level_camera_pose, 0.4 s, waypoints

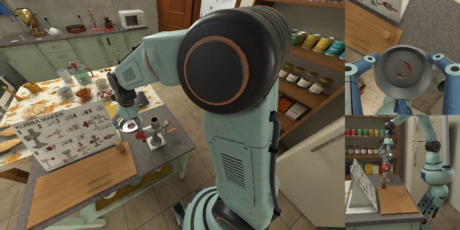R -208 465 357, -17 98 3, 90 14 42, 98, tips 0 -58 147, 48 29 147, -49 29 147. Base. Camera 731, 0 75 67, 100 0 0
R448616339483598503590514542098t500500500i500500500m500500500 B500500500

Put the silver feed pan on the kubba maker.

R468611350484598510596514525083t500515499i484489499m516488498
